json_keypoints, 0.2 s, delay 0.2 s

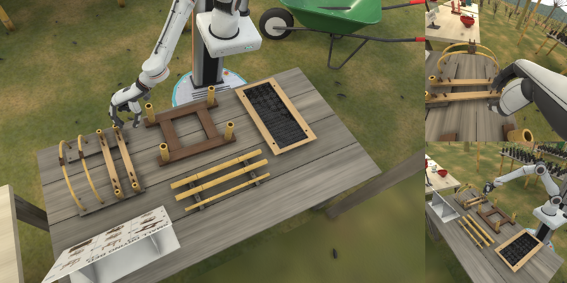R 524 -604 179, 31 -12 -94, -35 -94 1, 38, tips 21 37 177, 33 96 178, 9 97 178, -14 57 94, -30 56 85. Base. Camera 1233 -508 1189, -45 20 -87, 31 95 6
{"arm": {"points": [486.9, -589.4, 291.8, 534.0, -576.8, 178.4, 513.5, -631.1, 178.7], "thumb": [21.5, 37.1, 176.8], "index": [33.5, 96.1, 178.2], "middle": [9.0, 96.6, 178.2], "ring": [-13.9, 57.4, 94.0], "little": [-30.4, 55.6, 84.7]}, "base": [0.0, 0.0, 0.000]}

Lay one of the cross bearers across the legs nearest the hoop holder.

{"arm": {"points": [537.3, -663.6, 247.8, 579.8, -638.4, 134.5, 574.6, -697.0, 134.9], "thumb": [21.6, 36.8, 176.9], "index": [33.7, 96.0, 178.4], "middle": [9.0, 96.8, 178.4], "ring": [-14.0, 57.3, 94.1], "little": [-30.2, 55.6, 84.9]}, "base": [-0.1, 0.1, 0.000]}
